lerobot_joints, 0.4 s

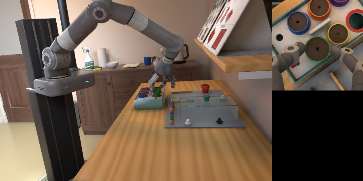R joints -12 53 40 85 -35 86 -60, 422 389 103, -50 2 -87, 10 99 -3, 47, tips 0 -36 176, 30 111 168, 0 34 178, -30 110 168. Torso joints 702. Base. Camera 1184 -564 422, -67 69 -26, 73 68 -9
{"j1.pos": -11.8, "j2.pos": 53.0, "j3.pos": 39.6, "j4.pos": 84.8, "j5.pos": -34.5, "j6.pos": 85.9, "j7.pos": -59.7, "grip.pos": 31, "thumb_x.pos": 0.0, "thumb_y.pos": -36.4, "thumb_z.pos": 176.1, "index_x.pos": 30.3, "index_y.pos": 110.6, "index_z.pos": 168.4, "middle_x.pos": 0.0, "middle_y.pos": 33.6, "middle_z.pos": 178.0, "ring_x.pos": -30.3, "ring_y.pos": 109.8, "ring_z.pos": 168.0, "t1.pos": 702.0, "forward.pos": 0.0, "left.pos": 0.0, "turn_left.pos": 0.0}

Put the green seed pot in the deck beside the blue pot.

{"j1.pos": -12.3, "j2.pos": 55.2, "j3.pos": 38.7, "j4.pos": 84.9, "j5.pos": -34.4, "j6.pos": 83.1, "j7.pos": -58.9, "grip.pos": 21, "thumb_x.pos": 0.0, "thumb_y.pos": -33.0, "thumb_z.pos": 175.4, "index_x.pos": 30.3, "index_y.pos": 115.9, "index_z.pos": 164.1, "middle_x.pos": 0.0, "middle_y.pos": 28.5, "middle_z.pos": 177.0, "ring_x.pos": -30.3, "ring_y.pos": 109.3, "ring_z.pos": 168.7, "t1.pos": 702.1, "forward.pos": 0.0, "left.pos": 0.0, "turn_left.pos": 0.0}
